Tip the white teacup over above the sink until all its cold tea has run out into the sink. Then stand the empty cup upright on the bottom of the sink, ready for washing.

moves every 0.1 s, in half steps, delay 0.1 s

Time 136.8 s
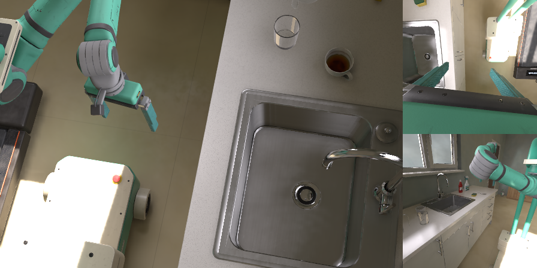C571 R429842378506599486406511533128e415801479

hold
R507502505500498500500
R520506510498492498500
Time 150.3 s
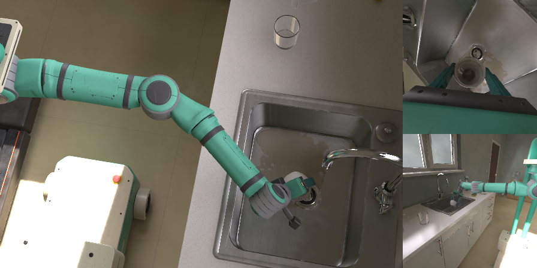C571 R542926350536589527418544464087e447849397

R503518465465488499500
R505514464465490497500
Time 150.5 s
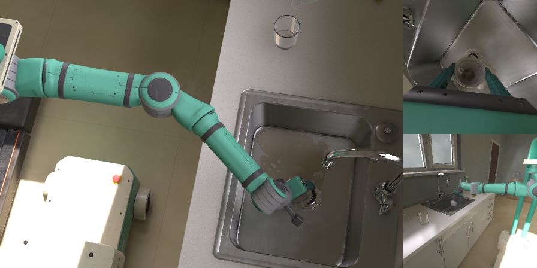C571 R543928346535592517420539455087e447850400

R506516466465490497500
R504516469465488497500
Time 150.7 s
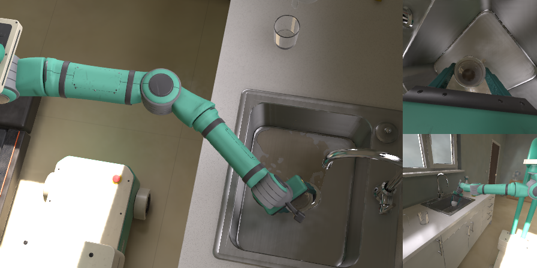C571 R543930342536593506422534447087e447853404

R504514471464488495500e495538546
R505514473464488493500
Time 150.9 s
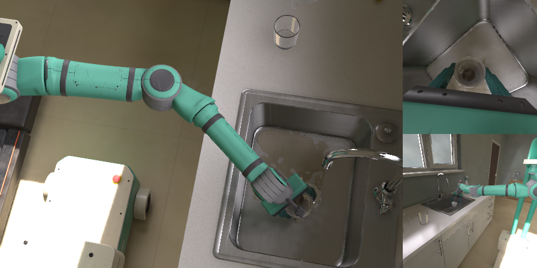C571 R544932339537593496425527439087e447856408

R505512475464488493500
R505512475466490493500
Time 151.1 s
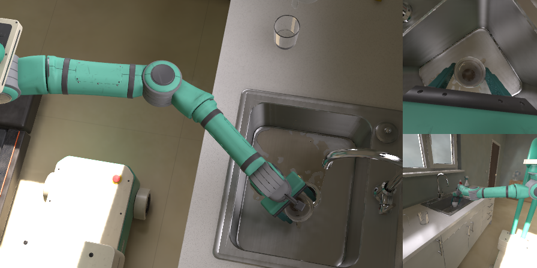C571 R544933336540590485429521433087e446861413

R506512476466490493500
R504514477465488491500
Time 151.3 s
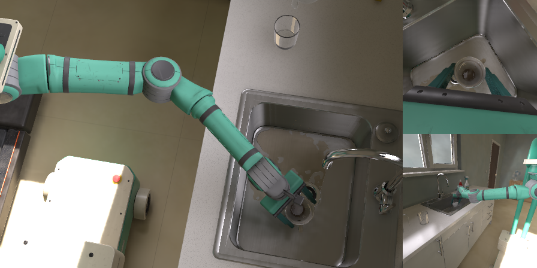C571 R545935334543587476432514428087e444865418

R506518476465488491500
R506538476470490492500
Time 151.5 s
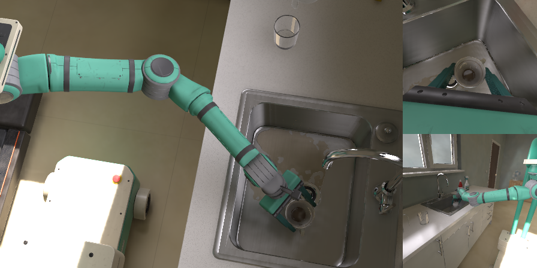C571 R545937331548581467436507423087e442871422

R504554477476492493500
R501560485487496495500
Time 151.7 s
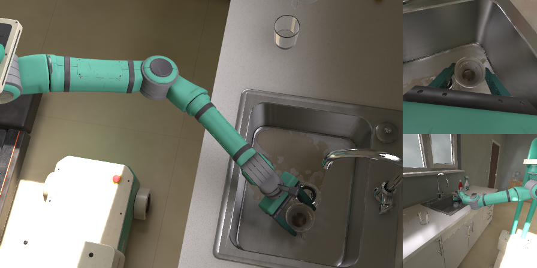C571 R546943328551577461439501421087e440877422

R501554494
R502542498
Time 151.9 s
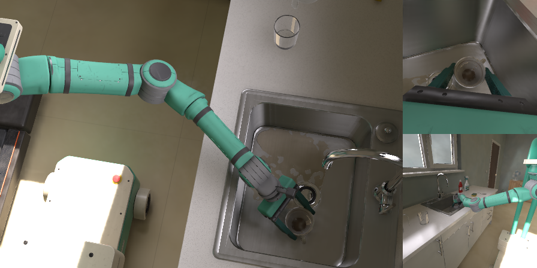C571 R546949328552576460439500421087e438881421

R500526500
R498512500
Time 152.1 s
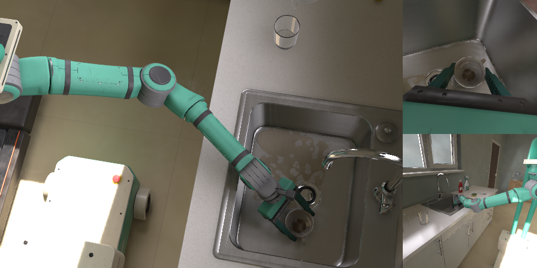C571 R546952327552575460439500421087e438882420

hold
hold
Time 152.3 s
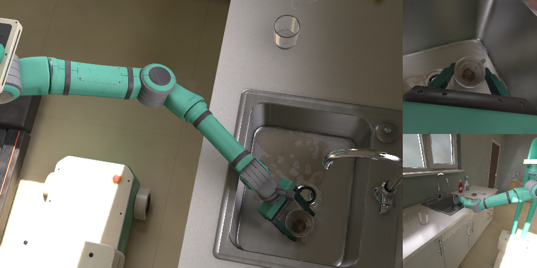C571 R546952327552575460439500421087e438882420

R498508502500500502540
R498508502500500502540
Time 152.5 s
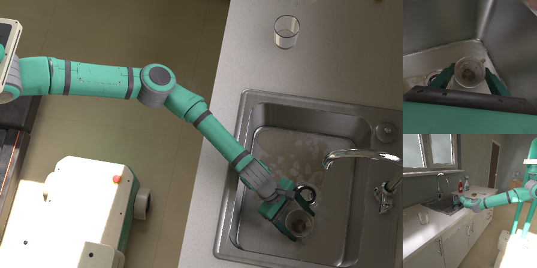C571 R546952328552576460439500421101e438882420

R498504500500500500527
hold
